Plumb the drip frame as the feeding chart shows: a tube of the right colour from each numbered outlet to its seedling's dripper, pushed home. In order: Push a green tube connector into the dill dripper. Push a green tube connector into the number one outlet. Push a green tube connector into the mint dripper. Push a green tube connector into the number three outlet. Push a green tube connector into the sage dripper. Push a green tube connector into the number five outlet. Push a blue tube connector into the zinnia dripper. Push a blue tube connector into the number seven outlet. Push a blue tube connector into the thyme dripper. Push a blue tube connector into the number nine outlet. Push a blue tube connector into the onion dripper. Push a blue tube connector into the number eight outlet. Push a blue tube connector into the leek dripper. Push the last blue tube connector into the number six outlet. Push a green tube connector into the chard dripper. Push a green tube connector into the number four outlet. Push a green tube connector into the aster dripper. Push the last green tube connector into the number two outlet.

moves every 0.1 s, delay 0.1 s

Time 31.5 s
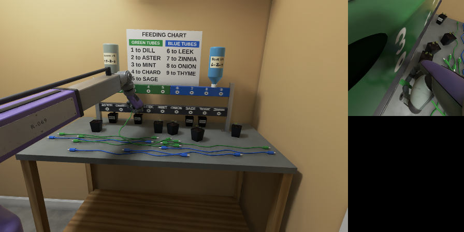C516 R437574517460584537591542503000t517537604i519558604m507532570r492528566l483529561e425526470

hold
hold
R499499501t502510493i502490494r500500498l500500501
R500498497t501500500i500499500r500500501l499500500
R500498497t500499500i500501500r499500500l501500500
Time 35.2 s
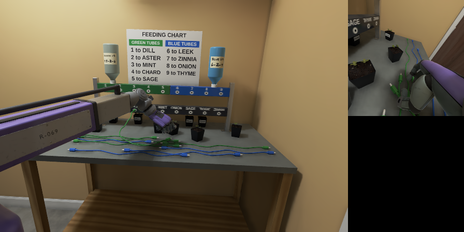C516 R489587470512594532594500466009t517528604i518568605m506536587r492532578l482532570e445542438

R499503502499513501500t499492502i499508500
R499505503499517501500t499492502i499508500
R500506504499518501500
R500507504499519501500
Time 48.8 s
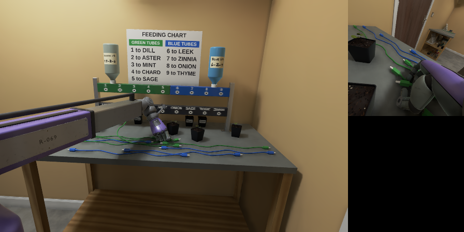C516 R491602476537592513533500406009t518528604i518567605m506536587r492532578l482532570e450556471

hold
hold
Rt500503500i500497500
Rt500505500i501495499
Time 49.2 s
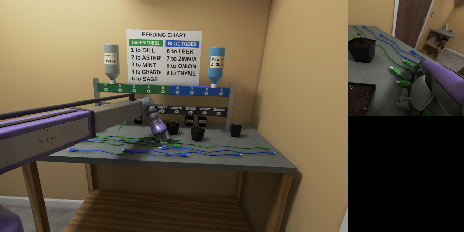C516 R491602476537592513533500406009t518528604i518567605m506536587r492532578l482532570e450556471

hold
Ri501495499
Rt500502500i500496499
Rt500499500i500496499
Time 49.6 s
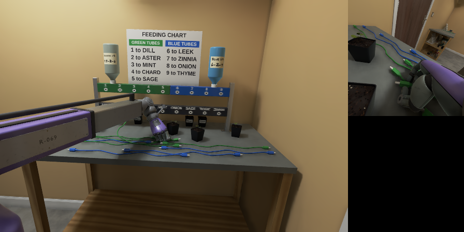C516 R491602476537592513533500406002t518532604i519562604m506536587r492532578l482532570e450556471

Rt500502498i500496498
Rt501511494i502489493m500499496r500499497l501500498
Rt502520489i504482488m500498496r500499496l502499496
Rt502521488i504481486m500498496r500499496
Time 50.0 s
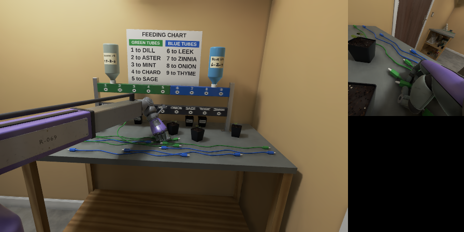C516 R491602476537592513533500406000t518533603i519559603m506536586r492531577l482532570e450556471

Rm500498496r500499496l502500496
Rt502521487i504481486m500498496r500499496l502500496
Rm500499496r500499496
Rm500499496r500499496l501499496
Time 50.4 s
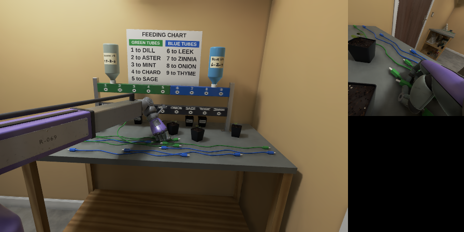C516 R491602476537592513533500406000t518535604i519558603m506534581r492530573l483531564e450556471

R501500499t502521485m501499496r500499496l500499496
Ri504480485m501499496r500499496
Rm500499496r500499496l500500497
Rm500499496r500499496
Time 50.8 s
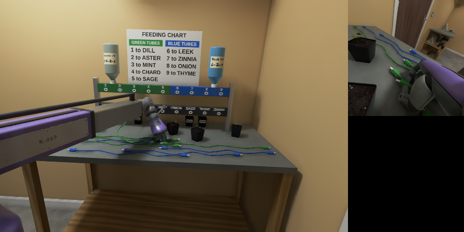C516 R491602476537592513533500406000t518536605i519558603m507532576r492529569l483530560e450556471

R500500499
Rm500500498l501499505
Rr499500498
Rt502521485
Rl502500504
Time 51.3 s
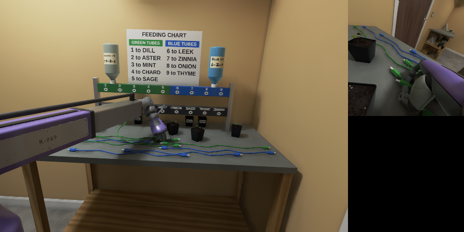C516 R491602476537592513533500406000t518536605i519558604m507532571r492528567l483529560e450556471

hold
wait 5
R497493499
R492485500500499500500
R484477500500496500500
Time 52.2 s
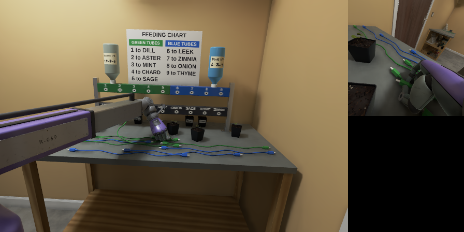C516 R490601476537592513533500406000t518536605i519558604m507532571r492528567l483529561e450555471

R475472500499493500500
R466468501497490500500
R461469501496488500500l500500503
R457471502496486500500
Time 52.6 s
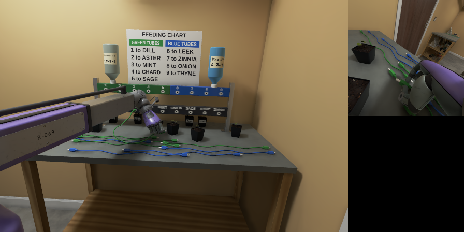C516 R480590476536592514542498409000t518536605i519557603m507532571r492528567l483529561e439546469

R456473502496484500500
R455474504496484499500
R455475505496485498500
R455475507496485498500
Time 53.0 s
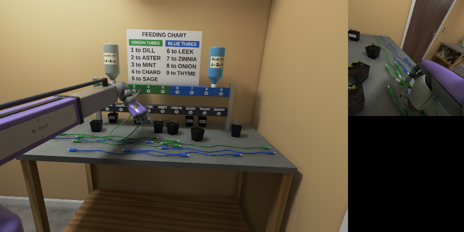C516 R461578477533593516561492421000t518536605i519557603m507532571r492528566l482528563e419537464

R456476508496486497500
R456476511496486497500
R457476514496486497500
R458476516497485497500
